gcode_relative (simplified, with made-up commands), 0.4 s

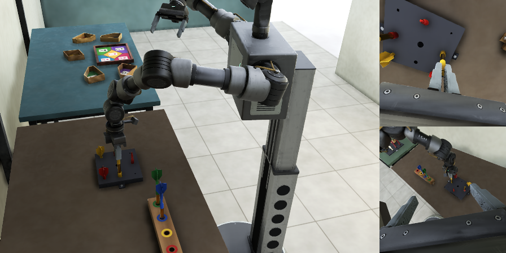R 401 -133 535, 39 69 -61, 87 -49 -1, 110. L 606 140 126, 0 0 -100, -33 94 0, 7. Base. Camera 452 1421 1077, -9 -84 -54, -100 9 2

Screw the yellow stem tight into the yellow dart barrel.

T2 G91 G1 X-0.1 Y0.2 Z9.9 A0.2 B0.1 C11.8 S18.8
